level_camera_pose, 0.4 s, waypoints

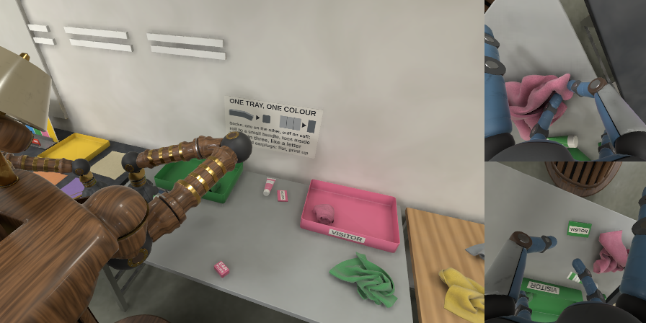R -420 924 863, 0 100 0, -70 0 71, 50, tips 0 -35 179, 146 0 157, 0 34 179, -144 0 159. L -720 1083 1037, 14 99 -2, -98 14 12, 20, tips 0 18 180, 142 0 161, 0 -21 180, -143 0 161. Base. Camera 1908, 0 60 80, 100 1 0
R395731466500600500430500571050t500500500i500500500m500500500r500500500 L320771509514599498402514512020t500500500i500500500m500500500r500500500 B500500500

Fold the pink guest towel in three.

R395731466500600500430500571049i500500499r498500498 L320771509514599498402514512000t500493499i504500496m500503498r496500496
